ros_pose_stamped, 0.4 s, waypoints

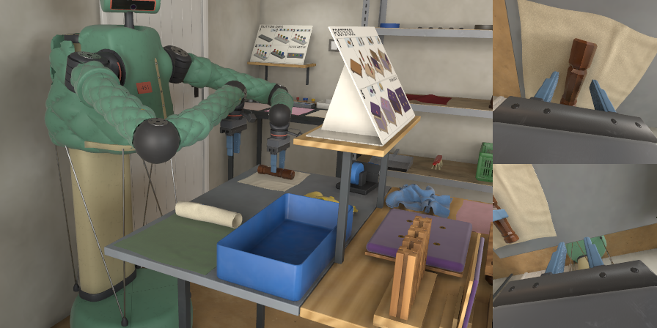R 504 18 942, 0 0 -100, -3 -100 0, 35. L 590 222 841, 0 0 -100, -4 -100 0, 60. Base. Camera 1311 -1423 1385, -44 85 -28, 88 47 2
right_pose: {position: {x: 0.5037, y: 0.0177, z: 0.9420}, orientation: {x: 1.000, y: -0.014, z: 0.000, w: 0.002}}
right_gripper: {position: 0.0348}
left_pose: {position: {x: 0.5901, y: 0.2222, z: 0.8414}, orientation: {x: 1.000, y: -0.019, z: -0.001, w: 0.000}}
left_gripper: {position: 0.0598}
base: {forward: 0.0000, left: 0.0000, turn_left: 0.000}

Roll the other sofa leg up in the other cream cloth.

right_pose: {position: {x: 0.5030, y: 0.0354, z: 0.9426}, orientation: {x: 1.000, y: -0.014, z: 0.000, w: 0.001}}
left_pose: {position: {x: 0.6045, y: 0.2367, z: 0.8758}, orientation: {x: 1.000, y: -0.019, z: -0.002, w: 0.001}}
left_gripper: {position: 0.0548}
base: {forward: 0.0000, left: -0.0001, turn_left: 0.000}
